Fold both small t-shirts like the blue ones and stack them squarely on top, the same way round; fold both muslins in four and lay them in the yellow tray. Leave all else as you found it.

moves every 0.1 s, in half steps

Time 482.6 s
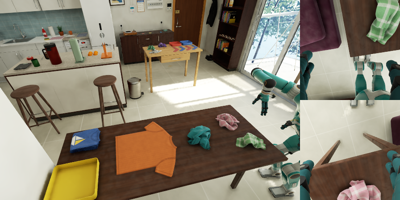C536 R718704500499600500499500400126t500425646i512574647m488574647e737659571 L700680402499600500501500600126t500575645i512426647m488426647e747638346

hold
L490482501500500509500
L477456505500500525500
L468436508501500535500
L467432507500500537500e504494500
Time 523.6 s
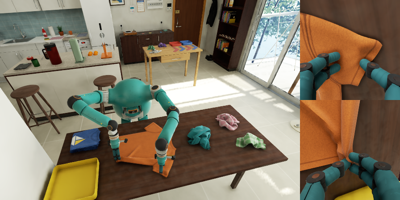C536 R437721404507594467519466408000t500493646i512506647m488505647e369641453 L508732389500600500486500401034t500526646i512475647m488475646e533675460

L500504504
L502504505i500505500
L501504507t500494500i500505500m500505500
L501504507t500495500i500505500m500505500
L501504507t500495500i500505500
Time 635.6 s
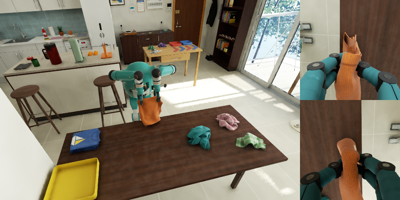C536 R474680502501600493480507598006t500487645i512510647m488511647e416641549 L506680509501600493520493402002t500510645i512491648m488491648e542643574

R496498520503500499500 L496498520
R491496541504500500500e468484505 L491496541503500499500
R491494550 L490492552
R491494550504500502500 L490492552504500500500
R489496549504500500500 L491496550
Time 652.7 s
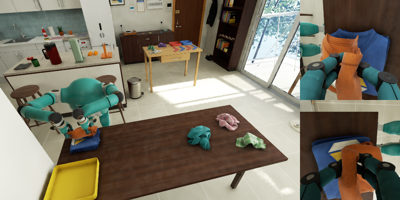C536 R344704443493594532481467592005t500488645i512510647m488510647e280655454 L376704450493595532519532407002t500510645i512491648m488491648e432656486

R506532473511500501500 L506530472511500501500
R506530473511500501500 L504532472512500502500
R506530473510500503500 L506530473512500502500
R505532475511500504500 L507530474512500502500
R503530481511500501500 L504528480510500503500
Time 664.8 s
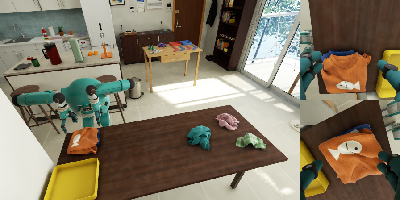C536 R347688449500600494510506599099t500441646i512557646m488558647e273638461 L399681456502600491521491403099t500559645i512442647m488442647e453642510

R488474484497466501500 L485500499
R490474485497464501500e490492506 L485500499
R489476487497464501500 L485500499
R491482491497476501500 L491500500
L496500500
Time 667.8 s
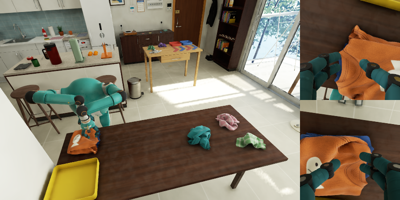C536 R369705468499600500593501535034t500474645i512525647m488525646e297634464 L385706437500600500406500465033t500526645i512475646m488475647e438656489

R531530506499532497500e533502507 L480532491499532502500
R519520503501520498500 L488520493500520500500
hold
L500500500
hold
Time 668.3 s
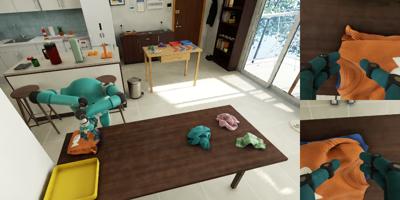C536 R374709469500600500598500521034t500474645i512525647m488525646e301635465 L382710436500600500402500480034t500526645i512475646m488475647e436659488

R500502500 L500502500
R500508500 L500510500
R500516500 L500518500
R500522500 L500520500
R500522500 L500520500
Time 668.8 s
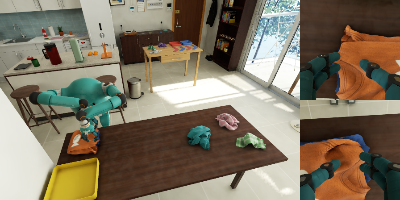C536 R374713469500600500598500521034t500474645i512525647m488525646e301636464 L382714436500600500402500479034t500526645i512475646m488475647e436660487

R500522500 L500522500
R500522500 L500522500
R500522500 L500522500
R500520500 L500520500
R498512499 L500512500
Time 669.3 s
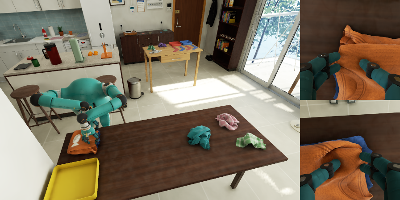C536 R374718469500600500598500521034t500474645i512525647m488525646e302639463 L382719436500600500402500479034t500526645i512475646m488475647e437663487

hold
R500500500
hold
Rt500503500i500496500m500496500 Lt500497500i500503500m500504500
Rt500504500i500495500 Lt500496500i500504500m500505500
R498502499t500504500i500495500m500495500 L500502500t500496500m500505500
Rt500504500i500495500m500495500 Lt500496500i500504500m500505500
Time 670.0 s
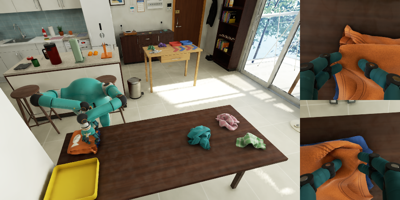C536 R374719469500600500598500521027t500477645i512521647m488521646e302639463 L382719436500600500402500479027t500523645i512478646m488479647e437663487

Rt500504500i500495500 Lt500496500i500504500m500505500
Rt500504500i500495500m500495500 Lt500496500i500504500m500505500
Rt500505500i500494500m500495500 Lt500496500i500504500m500505500
Rt500505500i500494500m500495500 Lt500496500i500504500m500505500
Rt500505500i500494500m500495500 Lt500496500i500504500m500505500
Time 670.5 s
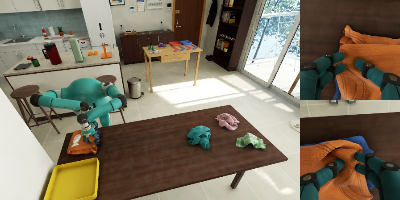C536 R373719469500600500598500521016t500482646i512515647m488515647e302639463 L382720436500600500402500479015t500517645i512483646m488486647e437663487

Rt500505500i500494499m500495500 Lt500496500i500504500m500505500
Rt500505500i500493499m500495500 Lt500496500i500504500m500505500
Rt500506500i500493499m500495500 Lt500496500i500504500m500506499
Rt500506500m500494500 Lt500496500i500504500m500506499
Rt500507499i500494499m500494499 Lt500495500i500504500m500505500
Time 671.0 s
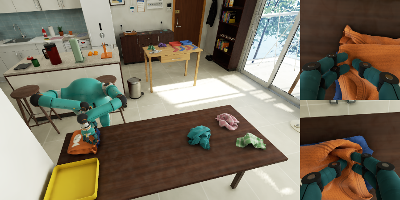C536 R373719469500600500598500521006t500487647i512509647m488510647e302639463 L382720436500600500402500479003t500512645i512489646m488493646e437663487

Rt500503499i500493499m500493499 Lt500495500i500504500m500504500
Rm500493499 Lt500495500i500504500m500504500
Ri500492499m500493499 Lt500495500i500505500m500504500
Rt500504499i500495499m500496499 Lt500495500i500505500
Rt500509497i500494497m500496498 Lt500494500i500505500
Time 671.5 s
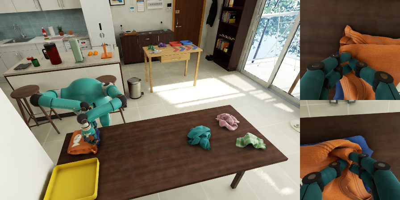C536 R374719469500600500598500521001t500487647i512505648m488505648e302639463 L382720436500600500402500479000t500506646i512494647m488497647e437663487

Rt500513495i500492495m500493496 Li500505500
Rt500515493i500489494m500490495 Lt500496498i500503499m500504498
Lt500491496i500506497m500508497
Lt500487493i500509495m500511495
Li500510496m500512495
Li500509496
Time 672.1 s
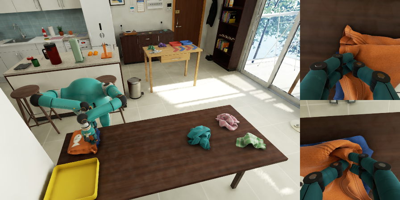C536 R374719469500600500598500521000t500490646i512505647m488505647e302639463 L382719436500600500402500479000t500502645i512498646m488498648e437663487

Lm500511495
R500502500 L497500501
hold
R498504499 L498502499
hold
L498502499
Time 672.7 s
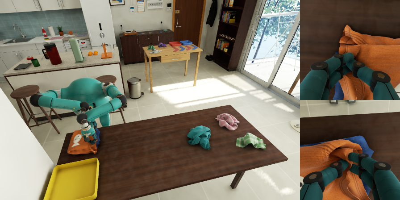C536 R373719469500600500598500521000t500490646i512505647m488505647e302639462 L382720436500600500402500479000t500502645i512498646m488498648e437663487

R497504501
L498502499
R498504499
R498504499
L500502500
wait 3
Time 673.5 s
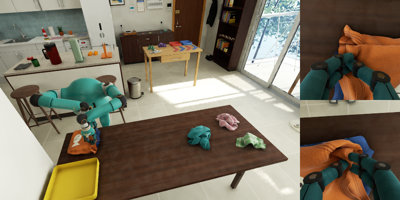C536 R373719469500600500598500521000t500490646i512505647m488505647e302640462 L381720436500600500402500479000t500502645i512498646m488498648e437664487

hold
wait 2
R498488499e499488506 L498486499
R496474500 L496470498
R496464500 L496460500
R497462501i500490496 L497462501
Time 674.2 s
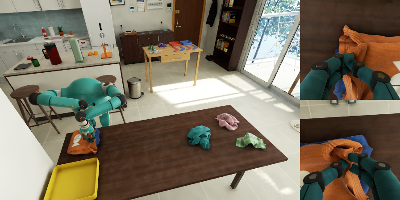C536 R372713469500600500598500521000t500490646i512504647m488505647e301637464 L381714436500600500402500479000t500502645i512499646m488498648e436661487

R498462499 L498462499
R498464499 L498464499
R498462499 L498462499
R498466499 L498464499
R500478500e500486509 L497478501
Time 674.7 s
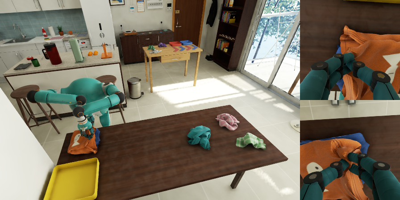C536 R372704469500600500598500521000t500490646i512504647m488504647e298633465 L380704435500600500402500479000t500502645i512499646m488498648e434657487

Le497492501
L500500500
hold
hold
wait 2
R496470500499502506500e503502499 L496472500499500506500
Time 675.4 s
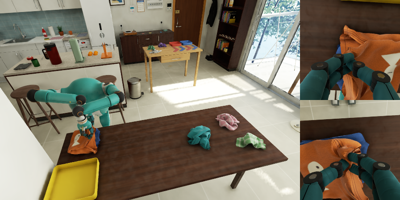C536 R372704469500600500598500521000t500490646i512504647m488504647e299632466 L380704435500600500402500479000t500502645i512499646m488498648e434656487

R491442500498502512500e510498503 L489442499498500512500
R488430500496500516500e513496505 L488428498496500516500
R488430500496500516500e518492510 L486430497496500516500
R489430499498500517500e520484518 L486432497496500516500
R490432497498498517500e520476525 L488434498497498514500
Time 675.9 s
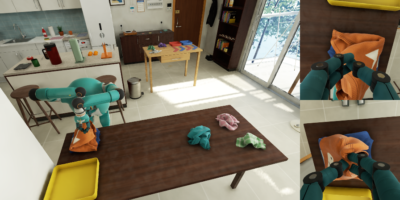C536 R369686468487599497597513520000t500490646i512504647m488504647e302630468 L377687435487599497403486480000t500502645i512499646m488498648e434650489

R489448494494490515500e519476524 L499446502494490515500
R488462493491480516500 L510462503491480516500t500503500i500497501m500498499
R489470491490474518500 L515470506491474516500
R490470490493472517500 L517472507491472516500
R488470489491474516500 L515470506491474516500
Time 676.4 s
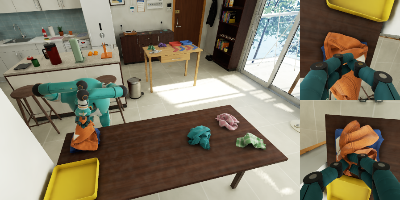C536 R365675466474596487589529536000t500490646i512504647m488504647e306626473 L378675436474596486411471464000t500504645i512498646m488496647e441648495

R487470491491474516500 L516472504491474516500i500499500m500501499
R489470491490474518500 L516470504491474516500
R489468491490474518500 L517470507491472516500i500498500
R489468491491472516500 L515470506491472516500t500500499
R487470491491472516500e499482515 L515470506491474516500m500502499
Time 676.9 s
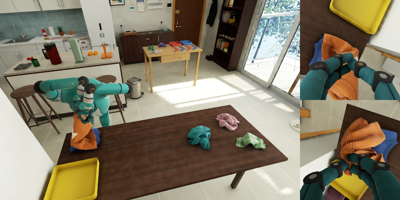C536 R362667463466590472572544553000t500490646i512504647m488504646e308623477 L382667437466589471428455447000t500504645i512498646m488496646e449647503

R487470491491474516500e497478521 L515470506491474516500i500499500
R487468491490474518500e495476522 L515470506491474516500t500499499m500503499e525492534
R490464485488474514500e492478518 L512468507488474514500
R494460483484474509500e487478516 L509462509484474509500
R494460483482474508500 L506460510482474508500
